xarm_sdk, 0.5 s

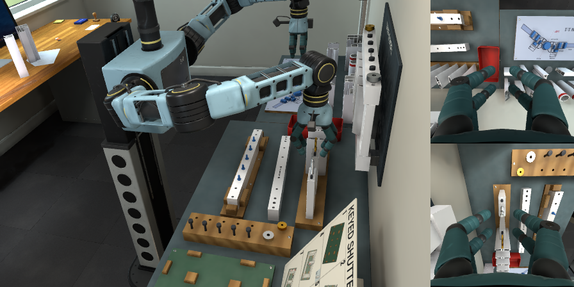R 556 -169 243, 0 0 -100, -100 -1 0, 36, tips 19 -26 131, 19 26 131, -19 26 131, -19 -26 131. L 448 366 290, 0 0 -100, -1 100 0, 22, tips 19 19 131, 19 -19 131, -19 -19 131, -19 19 131. Base. Camera 616 -1013 834, -30 77 -56, 95 30 -10
right.set_servo_cartesian([555.6, -168.5, 243.2, 180.0, 0.0, -89.5])
right.set_gripper_position(272)
right.move_thumb(18.6, -26.1, 130.8)
right.move_index(18.6, 25.9, 130.8)
right.move_middle(-18.6, 25.9, 131.0)
right.move_ring(-18.6, -25.8, 130.9)
left.set_servo_cartesian([448.2, 365.5, 289.7, -180.0, 0.0, -179.5])
left.set_gripper_position(164)
left.move_thumb(18.6, 19.0, 130.9)
left.move_index(18.6, -18.8, 131.1)
left.move_middle(-18.6, -19.1, 131.1)
left.move_ring(-18.6, 18.9, 131.1)
base.move(0.0, 0.0, 0.0)

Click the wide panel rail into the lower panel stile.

right.set_servo_cartesian([556.2, -168.3, 163.1, 179.9, 0.0, -89.5])
right.set_gripper_position(273)
right.move_index(18.6, 26.4, 130.7)
right.move_middle(-18.6, 25.3, 130.8)
right.move_ring(-18.6, -25.8, 130.7)
left.set_servo_cartesian([447.9, 365.6, 289.9, -180.0, 0.0, -179.5])
left.set_gripper_position(170)
left.move_thumb(18.6, 19.2, 131.0)
left.move_index(18.6, -19.5, 131.2)
left.move_middle(-18.6, -19.4, 131.2)
left.move_ring(-18.6, 19.4, 131.1)
base.move(-0.1, 0.0, 0.0)
